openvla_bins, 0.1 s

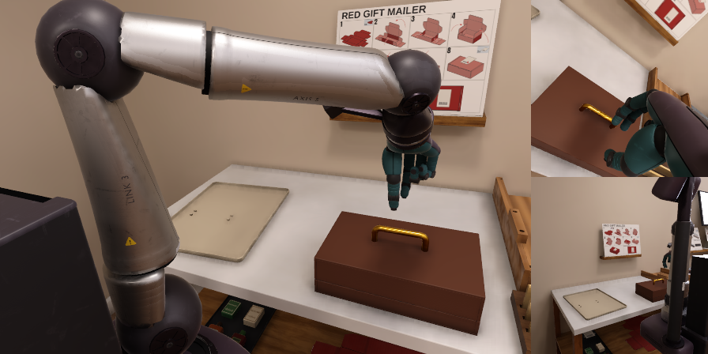R 226 32 596, 7 92 39, 49 -37 79, 34, tips 14 22 125, 24 71 125, 6 71 125, -10 40 66, -22 39 59. Base. Camera 521, -7 -92 -39

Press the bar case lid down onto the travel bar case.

128 128 128 128 128 128 91 128 128 128 128 128 128 128 128 128 128 128 128 128 128 128 128 128 128
